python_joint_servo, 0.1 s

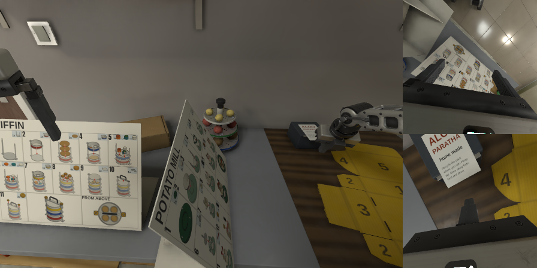R joints 104 86 -130 70 -91 45 29, 394 -673 73, 29 -25 -92, -65 -76 0, 0. L joints 122 34 -100 93 -63 97 -121, 434 138 353, 0 0 -100, 0 100 0, 110. Torso joints 451. Base. Head -25 36. Camera 119 -37 520, 73 -34 -59, -42 -91 0
right.servo_j([1.813, 1.499, -2.273, 1.222, -1.592, 0.789, 0.510])
right.gripper.move(0.000)
left.servo_j([2.130, 0.593, -1.745, 1.632, -1.103, 1.688, -2.115])
left.gripper.move(0.110)
torso.move(0.451)
base.move(0.000, 0.000, 0.000)
head.move(-0.438, 0.628)

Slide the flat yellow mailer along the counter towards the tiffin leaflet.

right.servo_j([1.789, 1.489, -2.282, 1.201, -1.567, 0.753, 0.489])
head.move(-0.436, 0.627)
